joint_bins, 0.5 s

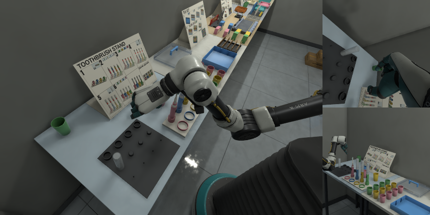R joints 44 9 95 11 -88 -39, 634 -293 228, 30 -34 -89, 84 53 8, 29, tips 15 16 125, 15 77 126, 7 43 74, -10 40 66, -21 39 59. Torso joints 341. Base. Camera 636 36 643, -14 -64 -76, -99 12 8

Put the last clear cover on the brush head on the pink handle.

128 128 128 128 128 128 76 128 128 128 128 128 128 128 128 128 128 128 128 128 128 128 128 128 128 128
